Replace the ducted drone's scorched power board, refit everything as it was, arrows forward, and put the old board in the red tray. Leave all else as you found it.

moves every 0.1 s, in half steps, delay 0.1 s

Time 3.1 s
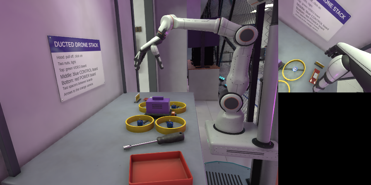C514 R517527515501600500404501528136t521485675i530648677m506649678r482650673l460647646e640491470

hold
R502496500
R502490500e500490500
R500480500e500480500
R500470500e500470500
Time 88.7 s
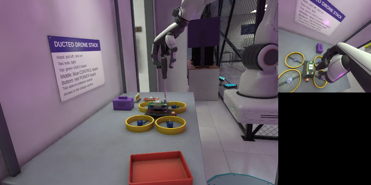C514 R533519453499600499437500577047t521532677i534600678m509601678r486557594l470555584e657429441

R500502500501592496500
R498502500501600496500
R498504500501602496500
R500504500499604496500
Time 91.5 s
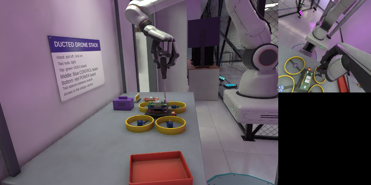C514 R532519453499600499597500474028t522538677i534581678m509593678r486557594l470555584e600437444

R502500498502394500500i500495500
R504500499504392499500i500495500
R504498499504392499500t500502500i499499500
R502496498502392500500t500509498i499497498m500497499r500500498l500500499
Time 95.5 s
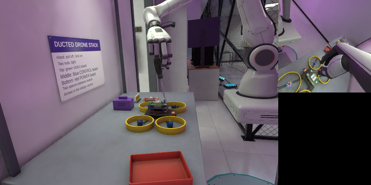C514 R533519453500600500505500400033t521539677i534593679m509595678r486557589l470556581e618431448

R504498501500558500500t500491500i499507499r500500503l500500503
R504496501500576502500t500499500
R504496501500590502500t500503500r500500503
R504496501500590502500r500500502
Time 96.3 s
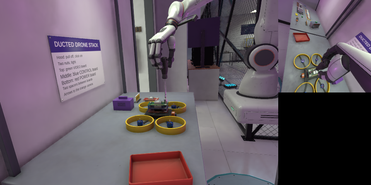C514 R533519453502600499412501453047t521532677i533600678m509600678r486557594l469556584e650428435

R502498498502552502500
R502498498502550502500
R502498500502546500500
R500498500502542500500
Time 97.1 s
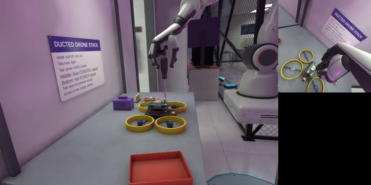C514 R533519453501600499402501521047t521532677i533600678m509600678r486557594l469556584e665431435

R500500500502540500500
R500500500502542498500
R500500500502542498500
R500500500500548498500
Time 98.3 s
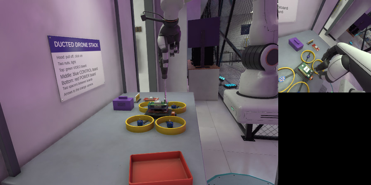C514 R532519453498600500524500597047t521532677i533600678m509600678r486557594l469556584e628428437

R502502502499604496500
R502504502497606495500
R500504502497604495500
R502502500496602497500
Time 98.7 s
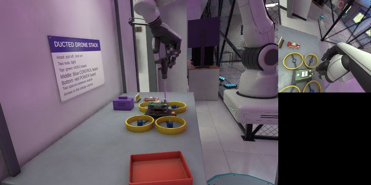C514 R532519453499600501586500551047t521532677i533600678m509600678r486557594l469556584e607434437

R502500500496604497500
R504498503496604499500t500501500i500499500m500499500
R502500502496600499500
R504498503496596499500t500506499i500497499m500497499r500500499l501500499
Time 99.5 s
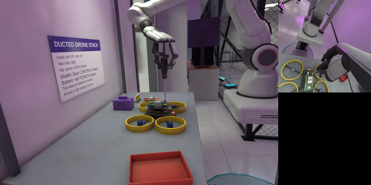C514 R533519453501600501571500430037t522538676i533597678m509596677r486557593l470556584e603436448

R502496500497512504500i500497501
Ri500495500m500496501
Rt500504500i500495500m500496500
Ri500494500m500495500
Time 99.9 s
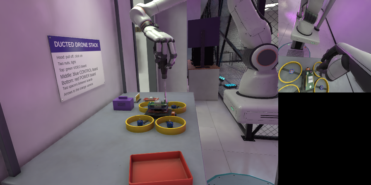C514 R532519453500600500567500426030t522541676i533592678m509592678r486557594l470556584e604436449

Rt499503500i500494500m500494500
R504498501500490500500t499498500i500494500m500500499
R504498499500468500500i500494500
R502500498500444500500t500506499i500498499m500497499r500500499
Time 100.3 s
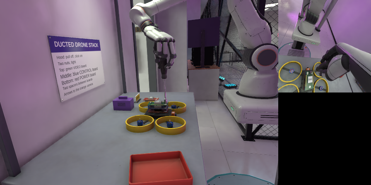C514 R533519453500600500575500434027t521539677i534585679m509590677r486557594l470556584e603436448

R500500498500424500500t501514497i499497498m500493499r500500496l500500497
R500500498502408500500t502521495i499494498m499490498
R502500498502398500500i499492498m499491497r500500496l501501496
R502500498502392498500i499491497r500500496l501501496
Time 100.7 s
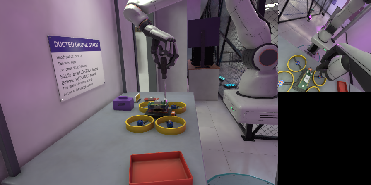C514 R532519453499600499600501493023t522542677i534586678m508588678r486557590l470556581e601437443

R502500500504390499500m500491496r500500496
R502498500504392501500r500501496l500501497
R504498499502392500500r500501496l500501497
R504498501502392500500
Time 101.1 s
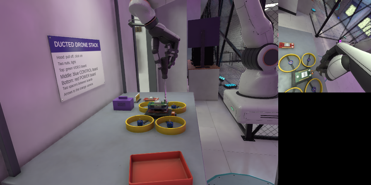C514 R532519453500600499573501568023t522542677i534585678m509588678r486558585l470558577e611432437

R504498501502390502500r499501496l500501497
R504498501502394502500
R504496501502394502500r499501497l500501497
R504496501501392504500
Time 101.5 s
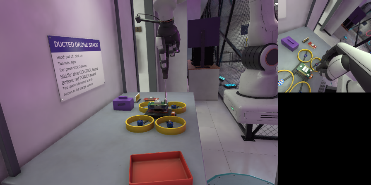C514 R532519453502600499500501600023t522542677i534585678m509588678r486559581l469559574e634428438

R504496501501392504500r500502498
R504496501501400504500
R502494502501414504500
R502494502499430504500
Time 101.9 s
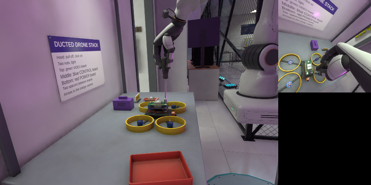C514 R533519453502600500433501574023t522542677i534585678m509588678r486560580l469559572e657429441

R502496502499438504500
R502496502499444504500
R502494502499450504500
R500496502497456504500
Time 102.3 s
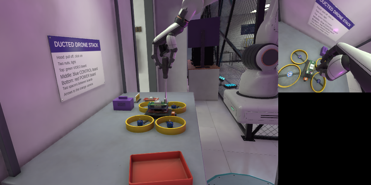C514 R533519452502600501408501539023t522542677i534585678m509588678r486560580l469559572e664431438

R500496502497458504500
R499496504499460504500
R501496504500460502500
R502496502498458502500
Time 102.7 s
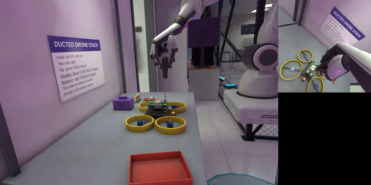C514 R533519453501600501400501509023t522542677i534585678m509588678r486560580l469559572e664431434

R500496502498458502500
R497496504498460502500
R500498502498458502500
R500498502498456502500
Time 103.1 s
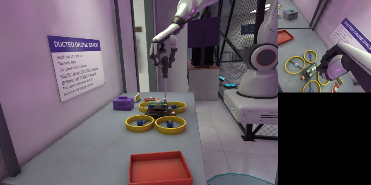C514 R533519453500600500403500476023t522542677i534585678m509588678r486560580l469559572e658430433

R500498502500450500500
R499498504500442500500
R500498502498440500500
R500500502498432500500
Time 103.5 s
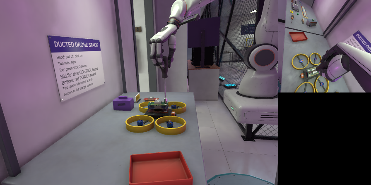C514 R533519453500600501421500439023t522542677i534585678m509588678r486560580l469559572e647428436

R500500502498422500500
R502502502498414498500
R500502502498406498500
R500502500500404498500
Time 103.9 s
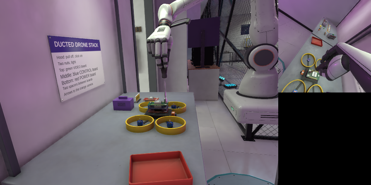C514 R533519453498600500473500404023t522542677i534585678m509588678r486560580l469559572e628429445

R500502500501418496500
R502502500499440496500t500514496i499495498m500493497
Rt500505499i500498499m500498499
R502502500501500496500t500499500i500501500m500501500
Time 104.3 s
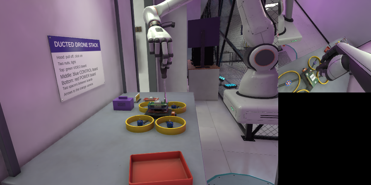C514 R532519453499600499517500402024t522542677i534586678m509588678r486560580l469559572e616432449

R504500501501518496500t500498500i500501500m500501500
R504498501500528498500t500498500i500502500m500501500
R504496501500542500500t500498500i500502500m500502500
R504498501500558500500t500495500i500507500m500506500r500499502l500499502
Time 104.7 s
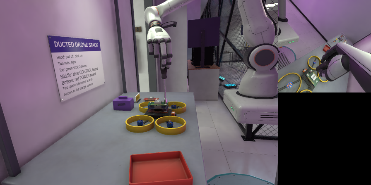C514 R533519453501600500496500400029t522539677i534588678m509590678r486560580l469559572e620430448

R504496501500576502500t500491500i500512500m500510500r500496504
R504496501500592502500t500494500r500498508l501497507
R504496501500592502500t500498500r500499506l501499504
R504496501502584502500r500500505l502497505
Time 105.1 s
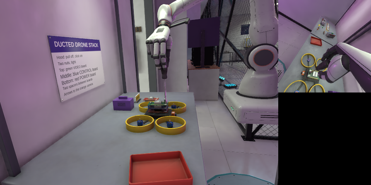C514 R533519453502600499438501421047t522532677i534600678m509600678r486557587l469556578e637428441

R504496499502576502500i499501500r500500503l501498504
R504496499501566504500r500500503l501498504
R502498500501558504500r500500503
R502498500502554502500r500500503l500500502
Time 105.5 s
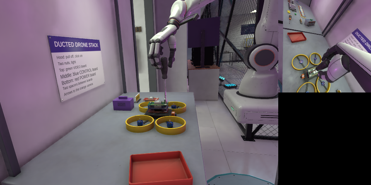C514 R533519453501600499408500462047t522533677i533601678m509600678r486557591l470554582e653429434

R502498500502550500500r500500503l500501502
R502498498502546500500
R500498498502542500500
R502500498502542500500
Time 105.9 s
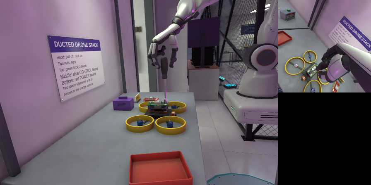C514 R533519453501600499400501497047t522533677i533601678m509600678r486557594l470555584e662430433

R500498500502540500500
R500498500502540500500
R500500500502542500500
R502500500502542500500
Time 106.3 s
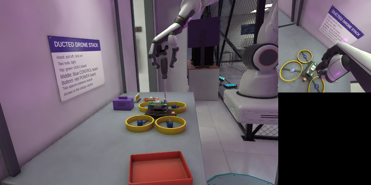C514 R533519453500600499404501528047t522533677i533601678m509600678r486557594l470555584e665431436

R502500500502542498500
R500500500502542498500
R498500500500548498500
R500500500500560498500
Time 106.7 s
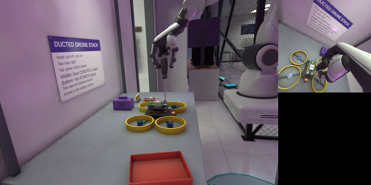C514 R533519453500600499416500554047t522533677i533601678m509600678r486557594l470555584e664431439

R500500500502570498500
R500502500502582498500
R500502500501594496500
R498502500501600496500
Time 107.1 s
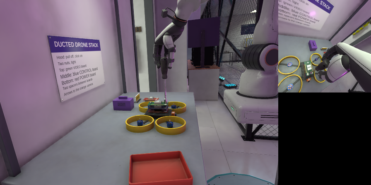C514 R533519453499600499467500594047t522533677i533601678m509600678r486557594l470555584e647428441

R498504500501602496500
R500504500499604496500
R502504500499604496500
R502502502499602496500
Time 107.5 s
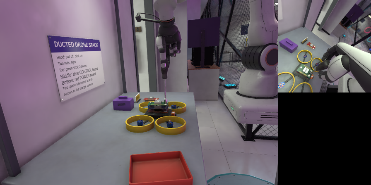C514 R532518453498600501544500590047t522533677i533601678m509600678r486557594l470555584e622429436

R502502502497602495500
R500502502497604495500
R500502502496606497500
R502502502496606497500
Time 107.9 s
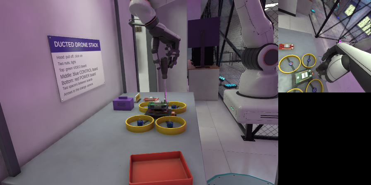C514 R532519453499600501594500533047t522533677i533601678m509600678r486557594l470555584e604435438

R504500503496604499500t500502500m500499500
R504500503496602499500t500505500i500496500m500495500
R504498501496596499500
R502496500496586501500i500496500
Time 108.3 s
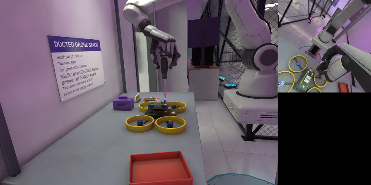C514 R532519453501600501591500459039t522537677i533598678m509596678r486557594l470555584e600438446

R504496503496570501500t500503499i500499500
R504496501498548502500t500507499i500498500m500497499r500500498l500501498
R502498500498528502500t499504500i500496500m500495500r499500500l501500500
R502496500497512504500t499503500m500495500l500500501
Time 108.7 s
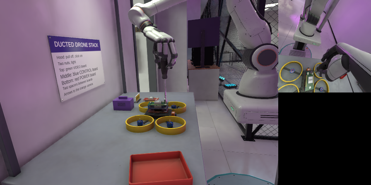C514 R533519453501600501568500427031t522542676i533595678m509593678r486557593l470556583e603436449

Rt500503500i500496500m500496500r500500501
Rt500499500i500496500m500501500
Ri500496500
Ri500495500l501500500
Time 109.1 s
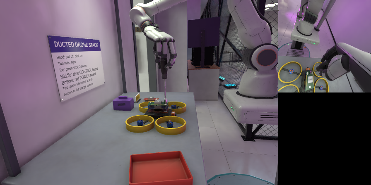C514 R533519453500600500567500426029t521541677i533590678m509592678r486557594l469555585e604436449

R502500498500490500500t500505499i500500499m500497499r500500499l501500499
R502498498500468500500t501510498i500499499m500495499r500500496l501501496
R502498498500444500500t501511497m500495498
R502500498502422500500t501510497i499496499m499495498r500500496l501501496
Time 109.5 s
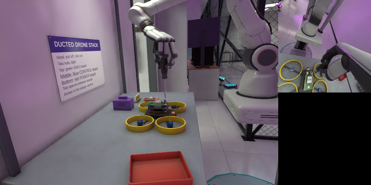C514 R533519453500600499582500443026t522543676i534590678m509591678r486557590l470556582e601437447

R502500498502408500500t501511498i499495499m499494498r500500496l501501496
R502498498502398500500t501512497i499494498m499493498r500500496
R502498500502396500500t501514496i499493498r500501496l500501497
R502500498502392498500t501515496i499492498m500492497r500501496l500501497
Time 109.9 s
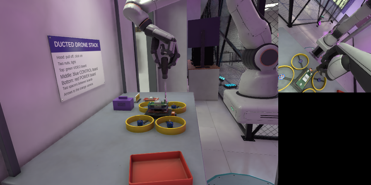C514 R532519453499600499599501513025t522544676i533590677m508590678r486557586l470557577e602436441

R502498498504390499500i499493498r500501496l500501497
R502498498504390501500t501515496m500492497r500501496l500501497
R504498501502392500500l500501497
R504496501502392502500r499502498
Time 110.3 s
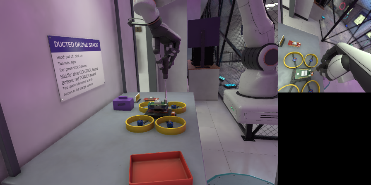C514 R532519453501600499558500582024t522544676i533589677m509590677r486558581l469559573e616431436

R504496501502390502500
R504496501502390502500
R504496501502392502500r500502499
R504496501499394504500
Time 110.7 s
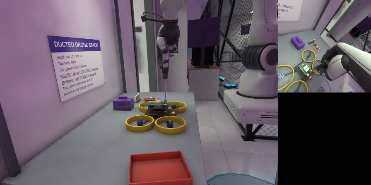C514 R532519453502600500479501598024t522544676i533589677m509590677r486560580l469559572e641428439

R504494501499400504500
R504494503501414504500
R502494502499432506500
R502496502499438504500
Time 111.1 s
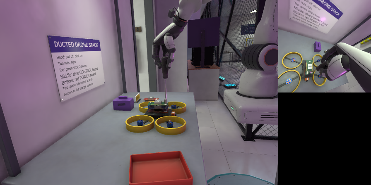C514 R533519452502600500424501565024t522544676i533589677m509590677r486561580l469559572e660430440

R502496502499444504500
R502496502499450504500
R501496504499456504500
R499496504498460502500
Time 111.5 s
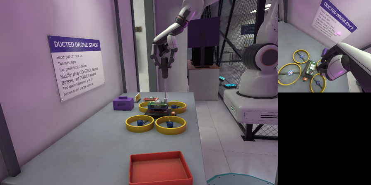C514 R533519452501600501406501535024t522544676i533589677m509590677r486561580l469559572e665431438

R500496502498460502500
R500496502500458502500
R502496502500458502500
R499498504498458502500
